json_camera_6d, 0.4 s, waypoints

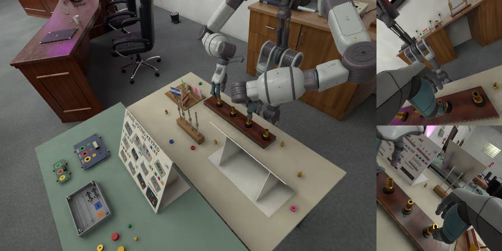R 197 -205 1348, 13 67 73, -61 63 -47, 38, tips 21 29 153, 33 88 155, 9 87 155. L 351 -66 1178, 15 66 73, -62 64 -46, 39, tips 21 -28 153, 33 -87 155, 9 -88 155. Base. Camera 1017, -14 -67 -73
{"right": {"position": [0.197, -0.205, 1.348], "rotation": [0.780, 0.383, -0.495, -0.612, 0.633, -0.474], "gripper": 0.038, "thumb": [0.021, 0.029, 0.153], "index": [0.033, 0.088, 0.155], "middle": [0.009, 0.087, 0.155]}, "left": {"position": [0.351, -0.066, 1.178], "rotation": [0.774, 0.384, -0.503, -0.615, 0.642, -0.457], "gripper": 0.039, "thumb": [0.021, -0.028, 0.153], "index": [0.033, -0.087, 0.155], "middle": [0.009, -0.088, 0.155]}, "base": [0.000, 0.000, 0.000]}

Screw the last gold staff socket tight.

{"right": {"position": [0.196, -0.201, 1.359], "rotation": [0.780, 0.383, -0.495, -0.611, 0.639, -0.468], "gripper": 0.038, "thumb": [0.021, 0.029, 0.153], "index": [0.033, 0.088, 0.155], "middle": [0.009, 0.087, 0.154]}, "left": {"position": [0.338, -0.067, 1.209], "rotation": [0.782, 0.381, -0.493, -0.609, 0.638, -0.472], "gripper": 0.039, "thumb": [0.021, -0.028, 0.153], "index": [0.033, -0.087, 0.155], "middle": [0.009, -0.088, 0.155]}, "base": [0.000, 0.000, 0.001]}
